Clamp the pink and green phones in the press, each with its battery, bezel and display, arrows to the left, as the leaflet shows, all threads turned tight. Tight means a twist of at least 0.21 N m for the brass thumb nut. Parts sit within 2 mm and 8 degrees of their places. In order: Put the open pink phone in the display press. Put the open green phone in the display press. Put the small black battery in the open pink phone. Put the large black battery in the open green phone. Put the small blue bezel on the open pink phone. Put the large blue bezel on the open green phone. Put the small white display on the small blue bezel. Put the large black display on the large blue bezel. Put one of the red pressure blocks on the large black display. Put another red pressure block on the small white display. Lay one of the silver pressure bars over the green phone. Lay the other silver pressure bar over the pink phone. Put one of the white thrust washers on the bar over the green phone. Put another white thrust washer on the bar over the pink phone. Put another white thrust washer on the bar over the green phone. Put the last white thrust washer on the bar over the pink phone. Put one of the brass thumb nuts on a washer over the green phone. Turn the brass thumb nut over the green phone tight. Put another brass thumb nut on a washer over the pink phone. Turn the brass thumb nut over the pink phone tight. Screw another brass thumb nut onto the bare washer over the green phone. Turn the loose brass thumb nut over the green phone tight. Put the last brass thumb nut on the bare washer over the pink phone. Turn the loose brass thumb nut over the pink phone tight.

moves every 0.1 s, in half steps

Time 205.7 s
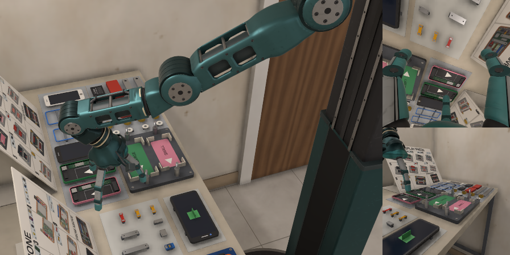C539 R451732475500600500403500475148t500416653i573542653m427542653e495649475

hold
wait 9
R500496500e500496500
R500486500e500486500
R500478500e500478500
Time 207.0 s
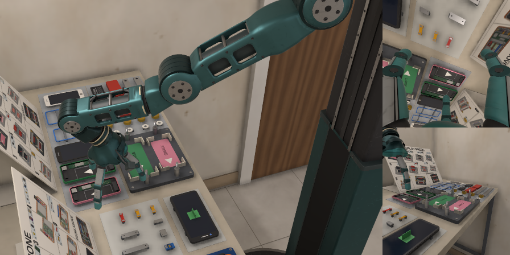C539 R451730475500600500403500475148t500416653i573542653m427542653e495648475

R500482500e500482500
Re500492500
hold
hold
R492504491501500506500t500502500i498499500m502499500
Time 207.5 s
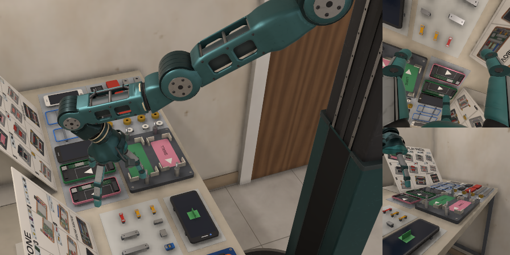C539 R451728475500600500403500475148t500416653i573542653m427542653e495646475

R485508476500502513500t500508500i493496500m507496500
R487512440500506520500t500512500i490494500m510494500
R494514405502510524500t500511500i491495500m509495500
R509512374501512526500t500508500i491495500m509495500
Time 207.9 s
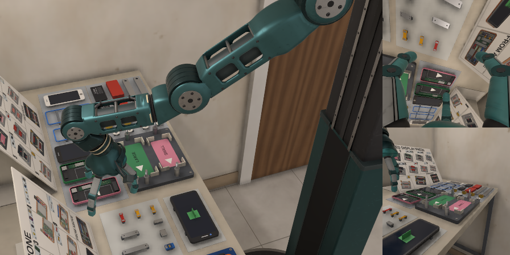C539 R448730463487599501403487479128t500428653i563536653m437536653e501653469

R527510360498516526500t500505500i491495500m509495500
R553510360495518524500t500505500i491495500m509495500
R573508370492520517500t500506500i491495500m509495500
R595504381490518513500t500507500i491495500m509495500
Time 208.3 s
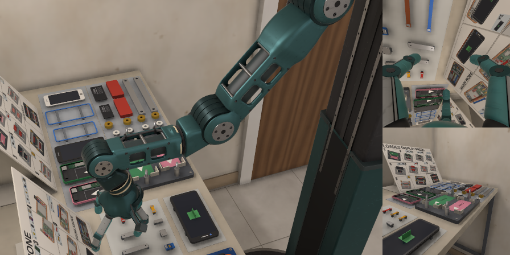C539 R458732434471596502404471492107t500435653i552530653m448530653e517665459

R609502392490518507500t500508500i490494500m510494500
R625502407490518503500t500508500i490494500m510494500
R636500419491516498500t500508500i490494497m510494497
R647498438492514494500t500508500i491495493m509495493
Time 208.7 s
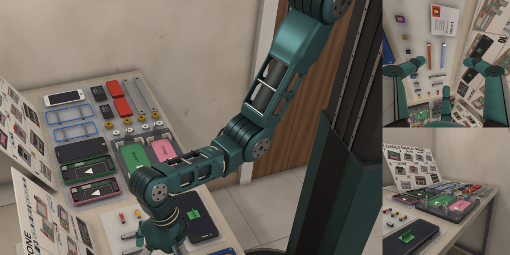C539 R483732413468595500406468507082t500445653i540523652m460523652e536674456

R655496454492514491500t500508500i496498497m504498497
R660494473492514487500t500510497i497498496m503498496
R664492485494512485500t500505497i498499499m502499499
R663490500495512484500t500506499i490494495m510494495
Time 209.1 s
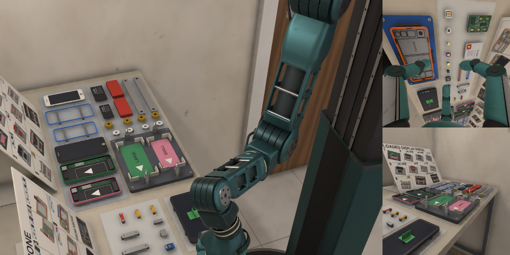C539 R518731406475597499405476517065t500456651i534520647m466520647e553680463

R660488513494512481500t500503498i500500499m500500499
R660484530497510478500t500505499i498499499m502499499
R655482544498508476500t500510497i493496498m507496498
R638482553501506476500t500500499i502501500m498501500
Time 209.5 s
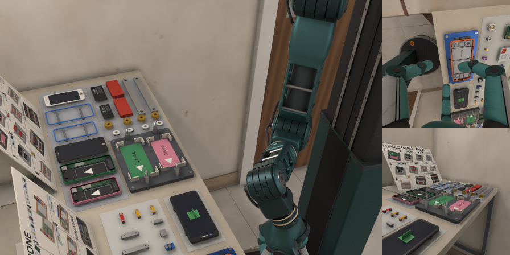C539 R552727412489599498404490525053t500462649i529517645m471517645e564683478

R612482554503504480500t500502499i498499499m502499499
R571486539504502485500t500505498i495497498m505497498
R534494521502500491500t500498497i505503501m495503501
R511500506t500496498
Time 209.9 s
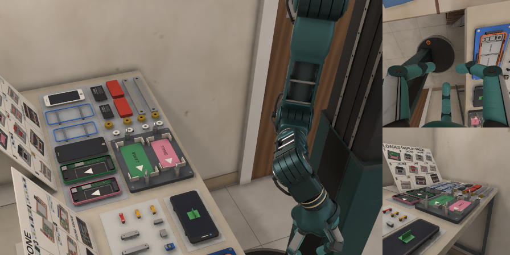C539 R569724421499600500404499527047t500466646i526515644m474515644e567683488

R503500500
R500500500501500498500m497502501
R500500500
hold
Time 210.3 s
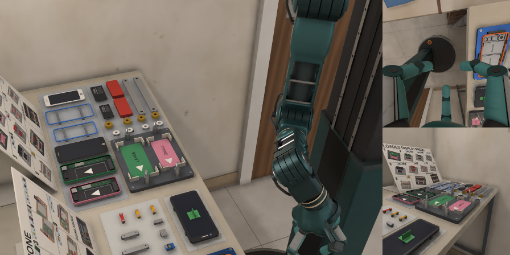C539 R570724421500600500404500527061t500461646i534520645m466520646e567683488

B500500496
B499500490
B498500481
B498500473
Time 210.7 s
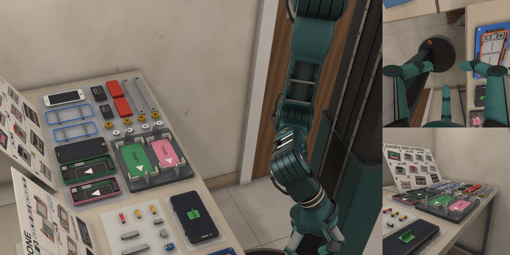C539 R568724421500600500404500529062t500461646i534520645m466520646e567683488

B497500466
R499500502 B497500459
B496500453
B496500447
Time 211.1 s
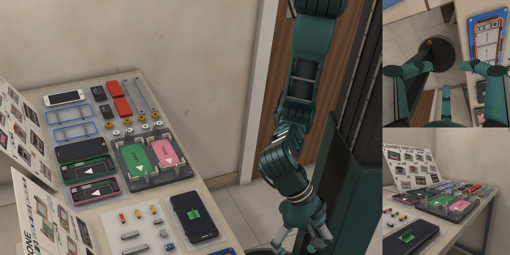C539 R562724424500600500409500540062t500461646i534520645m466520646e569683491

B495500441
R500500500500502500500 B494500435
B494500430
B494500426
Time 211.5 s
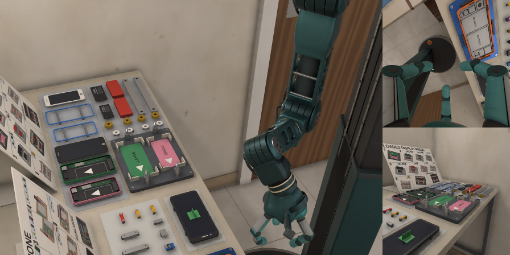C539 R553725430500600500418500558062t500461646i534520645m466520646e573683494

B494500423
B493500420
B493501417
B493501415
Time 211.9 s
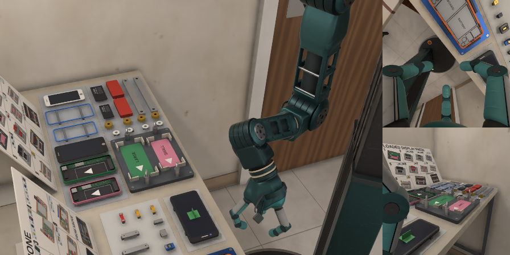C539 R544725439500600500434500575062t500461646i534520645m466520646e578683497

B493501415
B492501415
B492500415
B493500416
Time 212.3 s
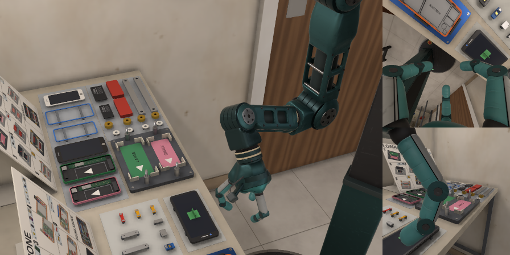C539 R537725451500600500455500589062t500461646i534520645m466520646e584683498

B493500418
B493500421
B494500424
B494500428
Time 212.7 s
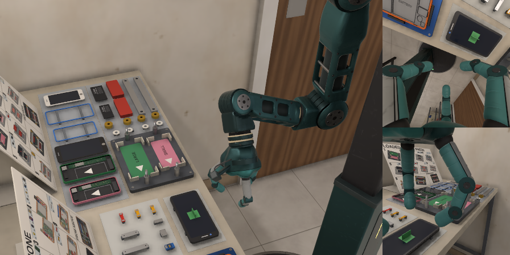C539 R533724464500600500477500597062t500461646i534520645m466520646e590683499

B494500433
B495500438
B496500444
B496500450
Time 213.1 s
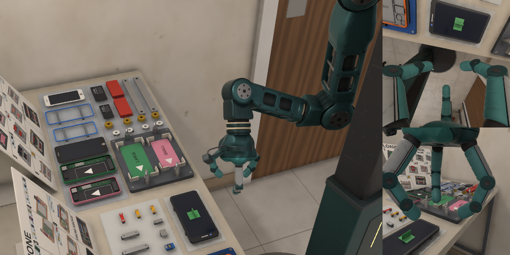C539 R532724474500600500496500600062t500461646i534520645m466520646e595683498

B496500457
B496500464
B497500471
B498500478
